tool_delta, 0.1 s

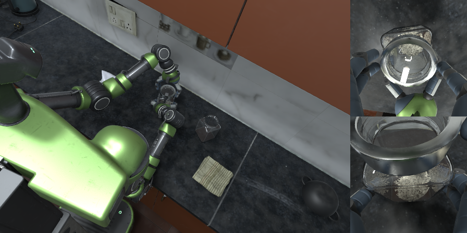R 100 1023 778, 17 61 77, 98 -1 -21, 85, tips 0 -51 145, 12 52 147, -12 52 146. L 107 945 803, -1 100 0, 90 1 -43, 91, tips 0 55 146, 12 -53 147, -12 -53 147. Camera 1942, 13 82 56, 99 -15 0

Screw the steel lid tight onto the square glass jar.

R500500500500500500485t500536494i500469497m500469497 L500501499499500447501t500500500i500500500m500500500
